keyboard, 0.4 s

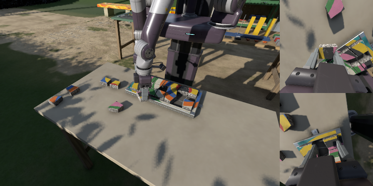R 9 442 729, 1 100 -1, 63 0 78, 67. L 16 435 511, 0 100 0, -15 0 99, 51. Base. Camera 1322, -1 64 76, 100 1 0

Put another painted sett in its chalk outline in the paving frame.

R> a113 w29 L> a5 r1 w57 e42 x13
